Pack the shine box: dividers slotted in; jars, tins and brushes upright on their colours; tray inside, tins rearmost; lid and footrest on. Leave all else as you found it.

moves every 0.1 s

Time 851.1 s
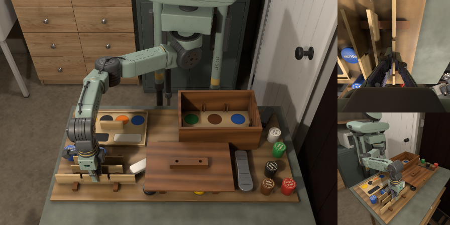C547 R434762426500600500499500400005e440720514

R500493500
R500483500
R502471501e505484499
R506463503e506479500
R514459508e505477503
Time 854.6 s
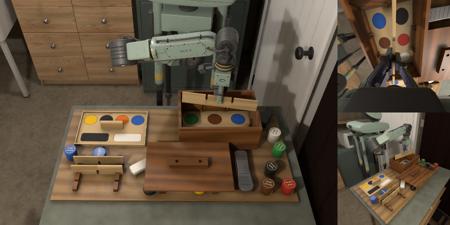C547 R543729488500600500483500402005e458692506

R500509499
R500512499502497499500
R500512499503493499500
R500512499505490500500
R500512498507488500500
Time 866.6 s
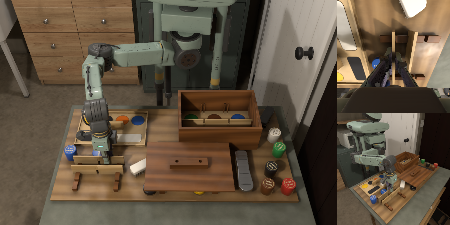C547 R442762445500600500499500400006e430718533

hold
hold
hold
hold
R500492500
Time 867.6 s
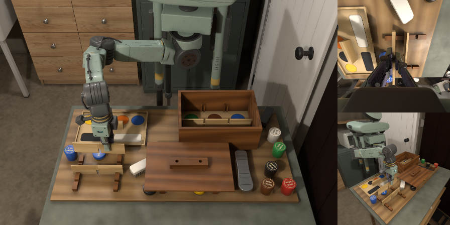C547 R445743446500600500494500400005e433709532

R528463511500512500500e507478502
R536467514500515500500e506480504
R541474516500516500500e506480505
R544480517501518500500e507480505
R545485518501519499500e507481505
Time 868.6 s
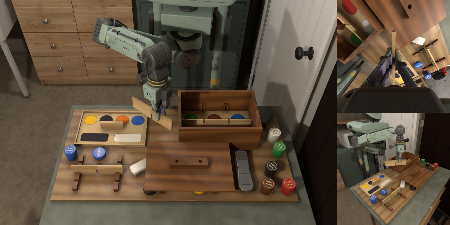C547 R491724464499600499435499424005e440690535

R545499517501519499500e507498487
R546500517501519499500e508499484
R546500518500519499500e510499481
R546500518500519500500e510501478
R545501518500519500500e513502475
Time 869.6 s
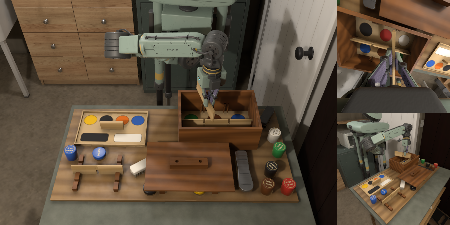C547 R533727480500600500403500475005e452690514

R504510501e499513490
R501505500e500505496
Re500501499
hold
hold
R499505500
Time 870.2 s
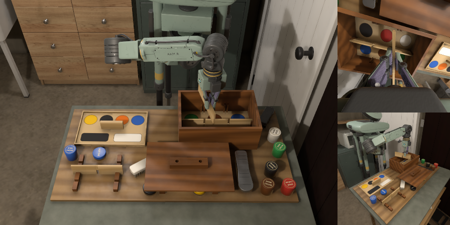C547 R533729480500600500403500476005e452694511

R499511501500501500500
R499513500499505501500
R499511500499509503500
R498509499499513505500
R498510499499515506500e507494497
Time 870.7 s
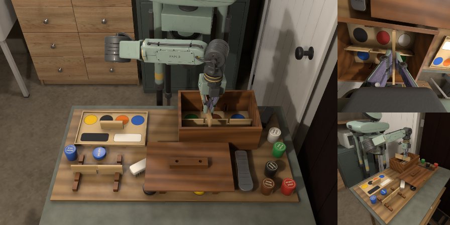C547 R532735480495600499401495491005e452692512

R500513500500511508500e511501488
R502516500500506510500e516498485
R504518500499503513500
R505518501499501513500
R503513500500500508500e515498488
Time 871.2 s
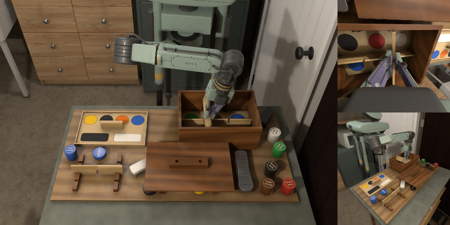C547 R534744480474597500403474500005e462689505

R501507500500500503500e506506491
Re501506495
hold
hold
R500500500500500500500
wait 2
R500505500
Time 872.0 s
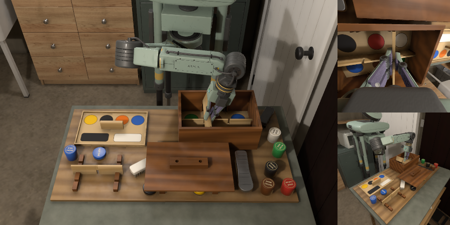C547 R534745480473596500404473500005e463690502

R500510500
R500511500
R500508500
R500505500
hold
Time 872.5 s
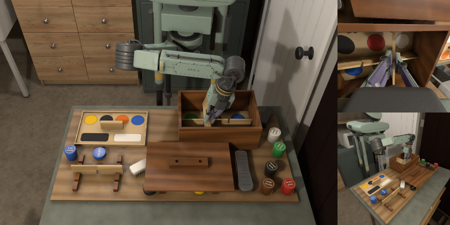C547 R534749480473596500404473500005e463692501

R501501500
R501501500
R500502500500500499500
R498502500500500496500
R496502500500500490500
R494503500500500486500
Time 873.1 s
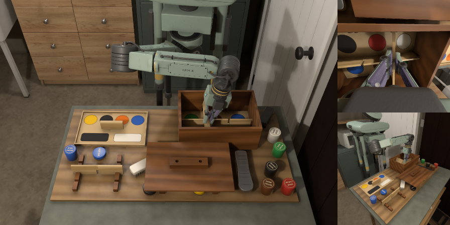C547 R533749480482598500402482500005e459695503

R494503500500500484500
R494503500500500484500
R496503500500500490500
hold
R500502500
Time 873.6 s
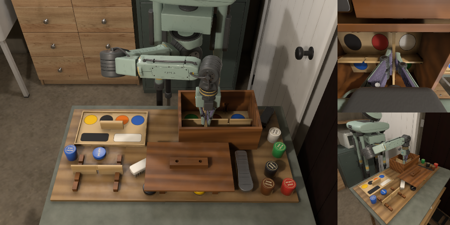C547 R531750480500600500400500500005e447706509

hold
hold
R500503500
R500505500
R500507500
R500508500
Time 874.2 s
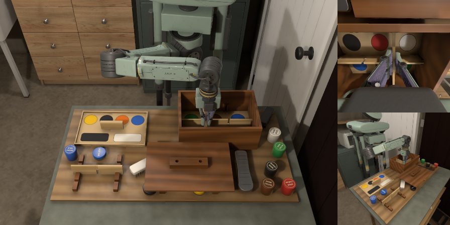C547 R531752480500600500400500500005e447706509

R500508500
R500506500499500499500
hold
hold
R500501500
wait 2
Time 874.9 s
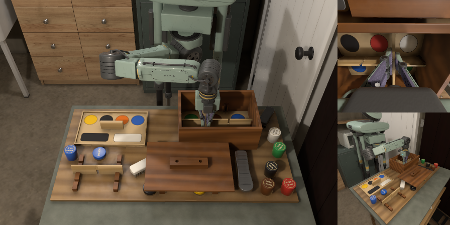C547 R531754480501600500400501500005e446708509

R500503500
R500506500
R500511500
R500514500e500503500
R500513500
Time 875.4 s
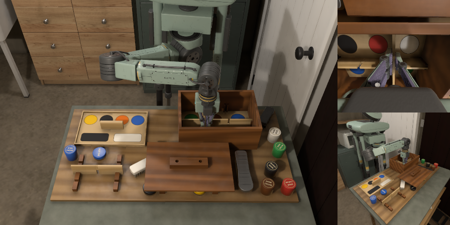C547 R531758480501600500400501500005e446709509

R500510500
R500507500500500500500
hold
hold
R500504500500500500512
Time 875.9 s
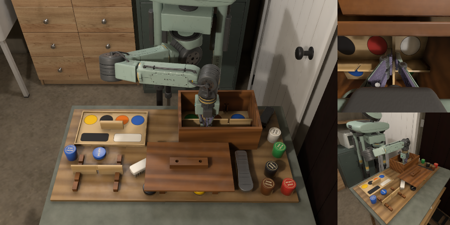C547 R531760480501600500400501500005e446710509

hold
hold
hold
hold
hold
R500492500
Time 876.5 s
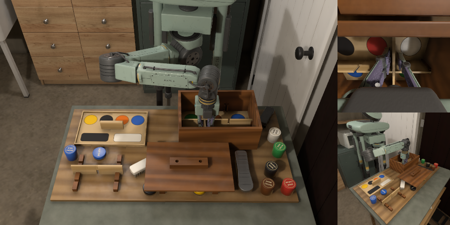C547 R531761480501600500400501500018e446710509

R500481500
R498466499500499500500
R496456497500497500504
R488455494500493500500e501485507
R479460489500489500500
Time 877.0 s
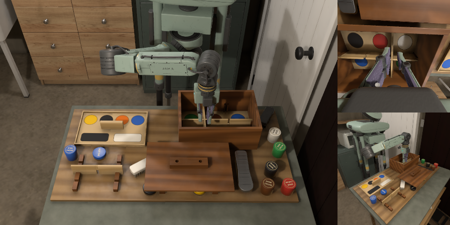C547 R529742479501600500400501495018e447704511

R470471485500485501500e493494514
R466482482501483501500e490493518
R463490481501481501500e489492521
R463496480500481500500e489497519
R464500481499481500500e490499518
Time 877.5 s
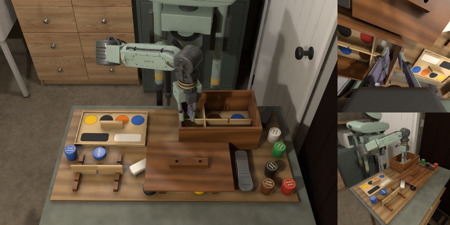C547 R511733469501600501407501464022e442701520

R464501481499481501500e492502513
R463501481500481501500e493504510
R463501481500480500500e494500511
R462502480500480500500e494502509
R464502481499481501500e496500507
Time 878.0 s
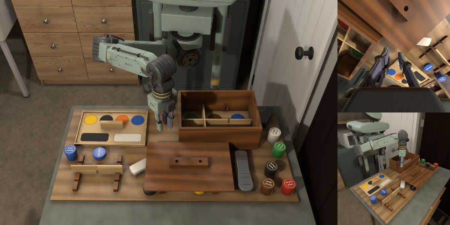C547 R491733459501600501426501433022e438703526

R464503481499481501500e498498507
R463503481499481501500e498502503
R464504481500481501500e498504501
R464505481500481500500e500498501
R464506480499480500500e500500499
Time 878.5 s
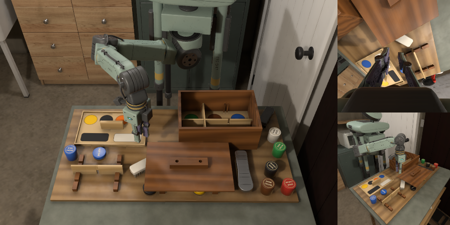C547 R471735449501600501454501411022e437703527

R464507481499481501500e500506496
R463509480499480501500e500510492
R464512480499480501500e500512491
R466517482499482501500e500510492
R469522483500483500500e502503495
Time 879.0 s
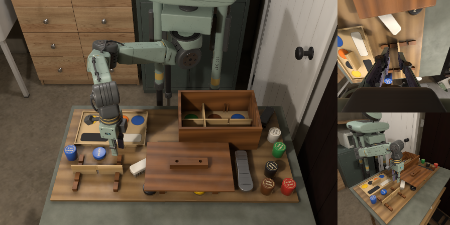C547 R451741439500600500488500401022e437708524

R480525488500488500500e500503498
R489526493499494501500e497509500
R496521497
R499510499
R501503500
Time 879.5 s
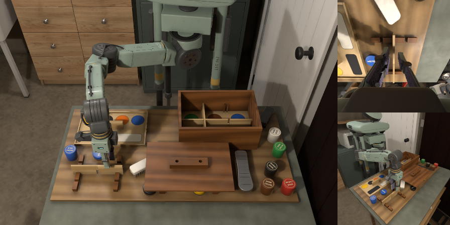C547 R444752435500600500499500400022e436711523

hold
hold
hold
R500504500
R500510500
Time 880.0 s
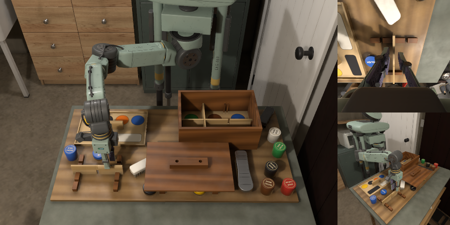C547 R445753435500600500499500400022e436711523

R500517500
R500521499500499500478
R500518500
R500512500
R500505500
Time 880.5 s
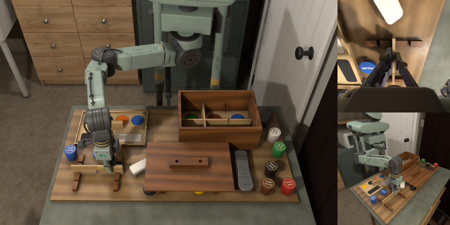C547 R445762435500600500500500400006e435716524

Re500497501
hold
hold
R500493500
R500483500
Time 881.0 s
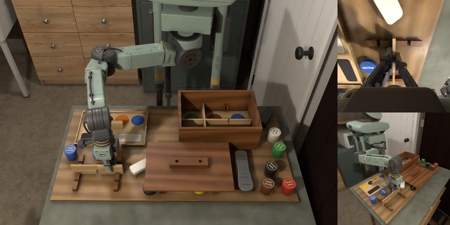C547 R445760435500600500500500400005e435715524

R502468501500501500500
R505458502500502500500e508478497
R513455504500504500500e509475499
R521458508500507500500e508476500
R531462512500511500500e507477503
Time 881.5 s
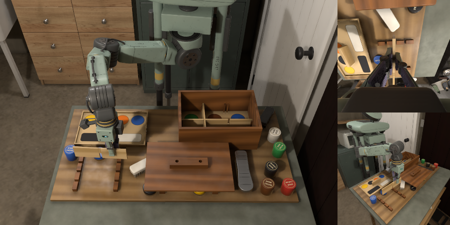C547 R451738438500600499491499400005e438705523

R539468515500513500500e507479504
R544475517501514500500e507482504
R548480518501516499500e507482504
R550485519500517499500e507483504
R551490519500517499500e508483503
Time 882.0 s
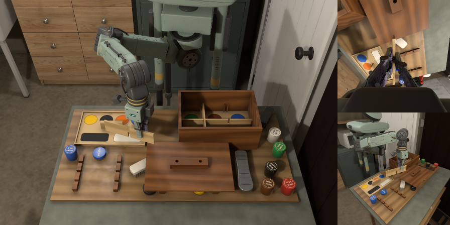C547 R476727447499600499463499407005e442694526

R552493520501518499500e508486500
R553495520501518499500e506495493
R552498520500517499500e507499489
R553499520500518499500e508502485
R551499520501518499500e511499484
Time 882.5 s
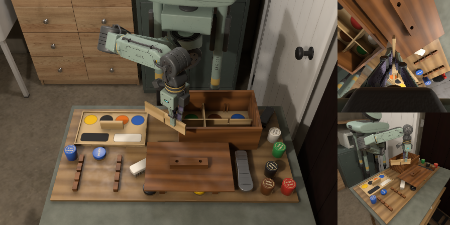C547 R505725458500600500435499424005e446690523

R552500520501518500500e513500479
R552501519500517500500e516497480
R553501519500518499500e519498477
R552500520500518499500e521501474
R552500520500518499500e525501472
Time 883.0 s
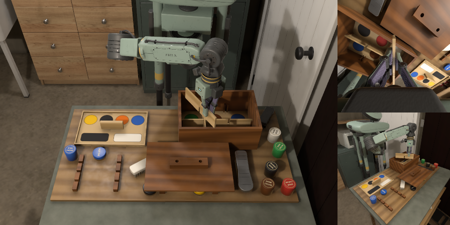C547 R533725469500600500414499450005e455689511

R552500520500518500500e529501471
R550500519500517500500e531502472
R543500516500515499500e529502476
R535501513501512499500e525505479
R521506508501507499500e515512482
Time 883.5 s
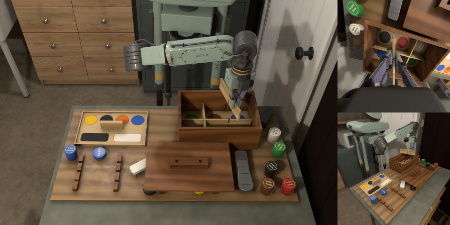C547 R556725477499600500403499474005e471690497

R509511503500503499500e505513489
R502510501
R500505500
hold
hold
hold
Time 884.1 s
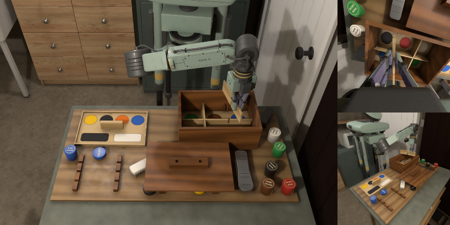C547 R557729478500600500403500475005e472694494

R500506499
R500512498500501501500
R499513499500505502500
R498511500500509503500
R497510499499513505500
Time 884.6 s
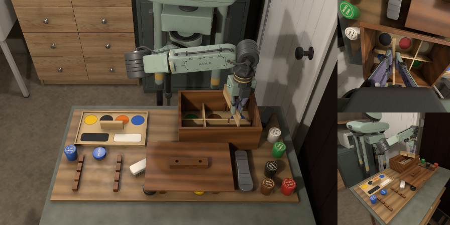C547 R557734477497600500402498482005e472694494

R497511499499515506500
R499512499499512508500e511497495
R501515499499507510500e518505488
R503519500499503513500e524503486
R504520500499501513500e526498489
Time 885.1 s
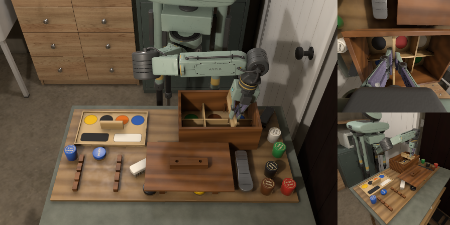C547 R556741477480598501402480500005e480693490

R504514500499500509500e519497494
R502507500
R501503500500500501500
R500501500
hold
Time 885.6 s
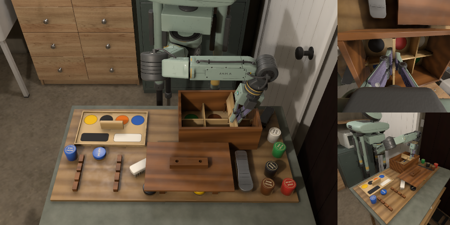C547 R557744477472596501404472500005e485692488

hold
R500505500
R500510500
R500511500499500499500
R500509500
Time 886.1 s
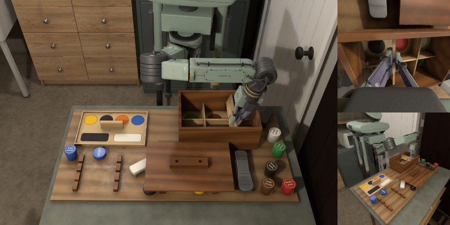C547 R557748477472596500404472500005e485694488

R500505500
R500503500
hold
hold
R500502500500499498500
R498502500500499496500
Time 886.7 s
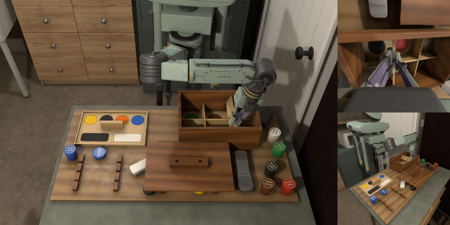C547 R558749477473596500404473500005e484694488

R496503500500500491500
R494503500500500486500
R493503500500500483500
R494503500500500484500e464519511
R496502500500499490500
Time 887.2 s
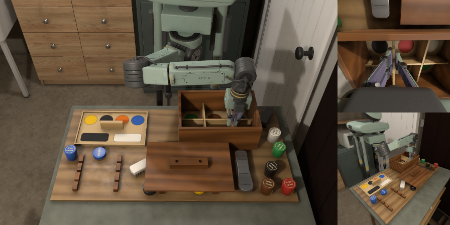C547 R555750477497600500400497501005e469703492

R498502500
hold
R500502500
hold
hold
R500503500
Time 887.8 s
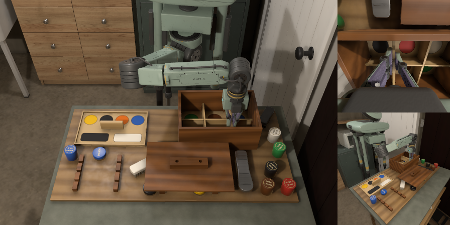C547 R555750477500600501400500500005e467704492

R500505500
R500508500
R499509500
R499508500
R500506500
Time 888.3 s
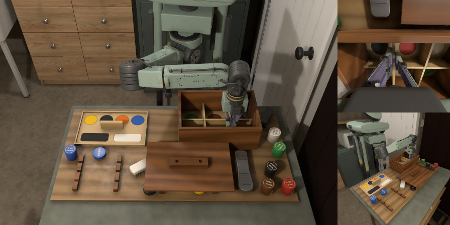C547 R555753477501600501400501500005e466706492

R500504500
hold
hold
hold
R500503500
R500506500
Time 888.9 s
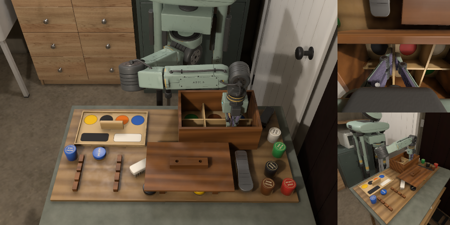C547 R555754477500600501400500500005e466706492

R500511500
R499515500
R499515500
R500511500
R500506500
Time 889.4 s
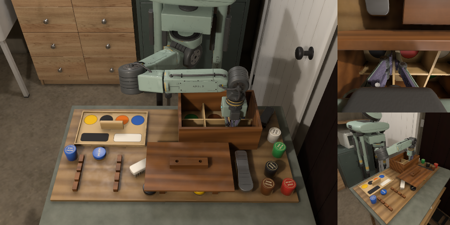C547 R555759477501600500400501500005e466709491

R500506500
hold
hold
R500506500500500500512
hold
hold
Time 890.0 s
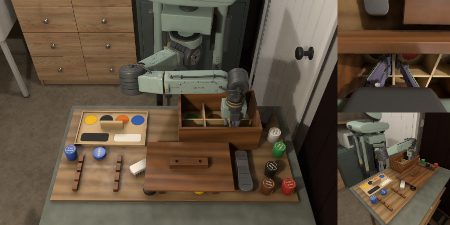C547 R555761477500600500400500500015e466709491

hold
hold
hold
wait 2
R500492500
R500482500
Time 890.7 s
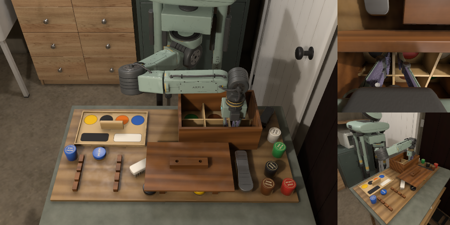C547 R555759477501600500400501500018e466709491

R501468500e505482504
R503456500500500501540e508475505
R511453500500500501540
R521456499500500500540
R534468498500500500540
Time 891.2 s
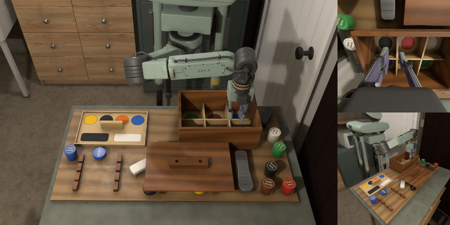C547 R559738477500600500400500500030e472698492

R544481498500500500534
R551493498e548486488
R554499498e551498484
R554505499e553511481
R549514498e547513485
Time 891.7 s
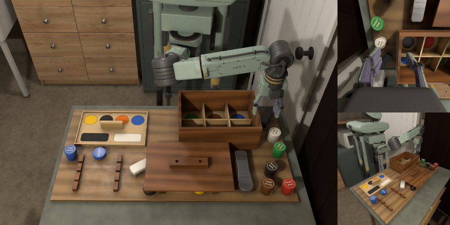C547 R586733476500600500400500500064e499695483

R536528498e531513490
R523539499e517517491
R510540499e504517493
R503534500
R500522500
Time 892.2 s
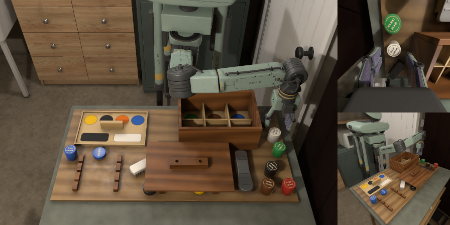C547 R597751475500600500400500500064e508702479

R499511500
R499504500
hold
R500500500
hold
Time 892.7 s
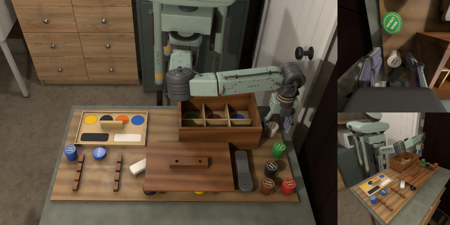C547 R597754475500600500400500500064e507704478

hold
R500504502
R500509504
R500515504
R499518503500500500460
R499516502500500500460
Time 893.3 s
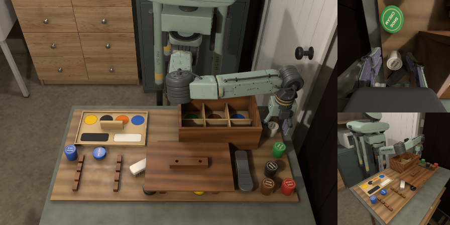C547 R597759477500600500400500500064e507707477

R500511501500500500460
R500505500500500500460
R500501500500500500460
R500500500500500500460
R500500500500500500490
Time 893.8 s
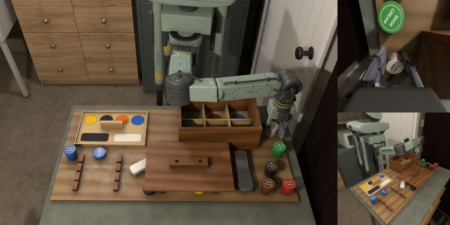C547 R597762477500600500400500500038e507708477

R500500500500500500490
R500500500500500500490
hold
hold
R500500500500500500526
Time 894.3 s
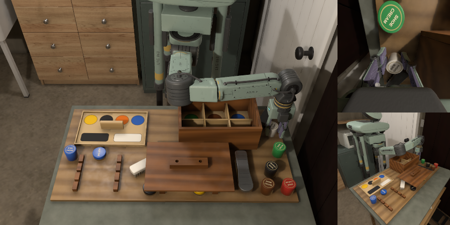C547 R597762477500600500400500500037e507708477

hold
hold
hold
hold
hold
